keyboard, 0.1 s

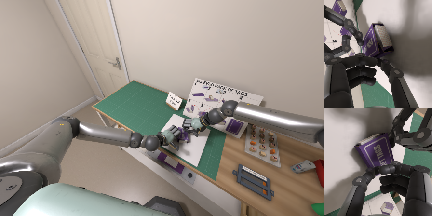R 166 609 406, -46 86 19, -79 -50 35, 0, tips 0 0 145, 23 11 108, 0 12 109, -23 11 108. L 88 625 380, 59 60 54, -44 80 -41, 0, tips 0 0 145, 23 -11 108, 0 -12 109, -23 -11 108. Base. Camera 667, 0 70 71, 100 0 0

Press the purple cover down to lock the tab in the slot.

-
